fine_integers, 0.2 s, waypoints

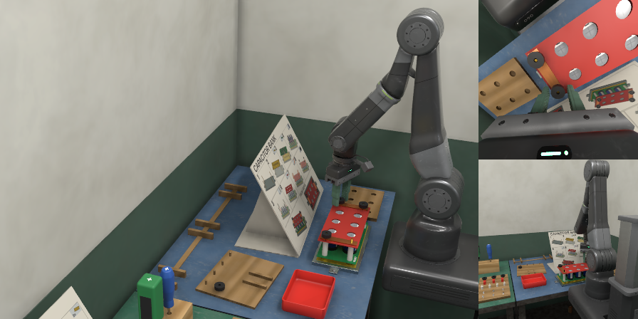R 334 -87 878, 0 0 -100, 44 90 0, 36. Base. Camera 108 1512 1766, 29 -85 -43, -94 -33 2
33420,-8655,87781,7145,30591,17,3562,0,0,0

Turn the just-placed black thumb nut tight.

33465,-8665,87765,4281,31154,-1,3562,8,1,0
